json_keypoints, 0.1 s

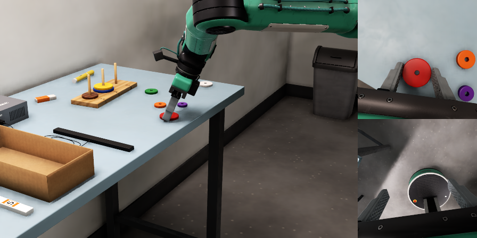R 575 58 316, 0 0 -100, 0 -100 0, 110. L 406 660 17, 15 36 -92, 92 -38 0, 53. Camera -890 985 510, 90 -25 -36, -26 -96 0
{"right": {"points": [575.2, 58.2, 436.0, 574.9, 123.0, 315.9, 574.9, -7.0, 316.2]}, "left": {"points": [388.5, 616.0, 127.1, 440.0, 645.7, 16.6, 372.7, 673.5, 16.7]}}

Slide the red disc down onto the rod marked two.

{"right": {"points": [575.1, 58.3, 436.0, 575.0, 123.1, 315.9, 575.0, -6.9, 316.0]}, "left": {"points": [391.2, 617.9, 136.6, 437.7, 649.8, 26.2, 380.8, 673.3, 26.2]}}
